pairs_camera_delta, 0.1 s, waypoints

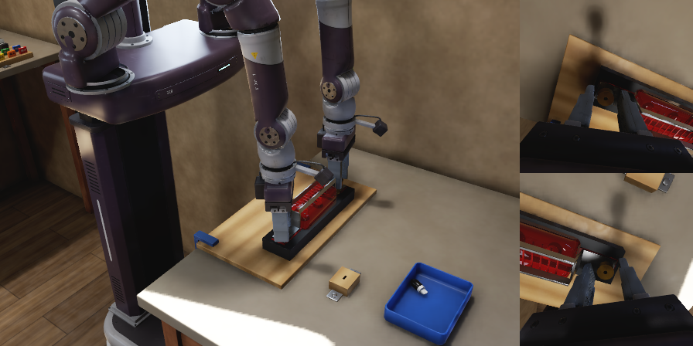R 45 110 1066, 7 86 51, -11 52 -85, 40. L 179 11 1216, 6 86 50, -41 48 -78, 38. Base. Camera 723, -3 -85 -53

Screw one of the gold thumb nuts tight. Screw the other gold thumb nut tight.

R: position x=+0 y=-11 z=-7 rotation rx=-2.5 ry=+3.3 rz=-4.3 grip=+1 | L: position x=+1 y=-12 z=-7 rotation rx=-4.2 ry=+1.9 rz=-3.8 grip=+3 | base forward=+0 left=+0 turn_left=+0.0
